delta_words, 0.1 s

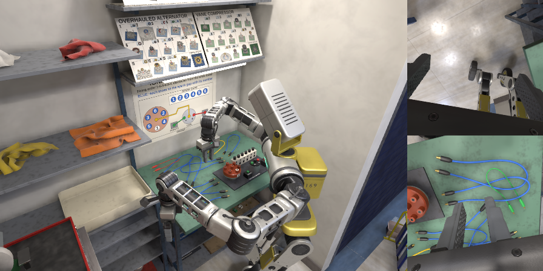R 19 757 1028, 0 100 0, -80 0 -61, 26. L -124 774 640, 0 100 0, 5 0 100, 110. Base. Camera 1043, 0 52 86, 100 1 0

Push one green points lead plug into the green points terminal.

R left 19 down 31 away 9 cw 14 L right 0 B500500500
